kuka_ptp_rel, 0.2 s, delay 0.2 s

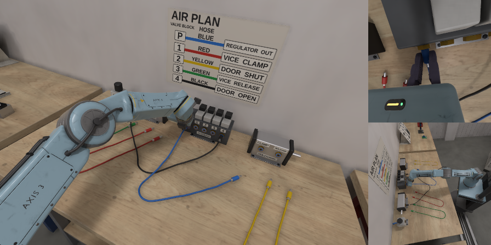R joints -36 68 -41 51 -112 -52 -16, 795 287 58, 46 20 -86, 43 -90 2, 13. Torso joints 480. Base. Camera 325 -167 571, 56 57 -60, 75 -65 8

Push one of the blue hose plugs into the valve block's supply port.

PTP_REL {A1 -0.35, A2 -1.08, A3 -0.02, A4 1.46, A5 0.02, A6 0.14, A7 -0.72}
GRIP(28.1)
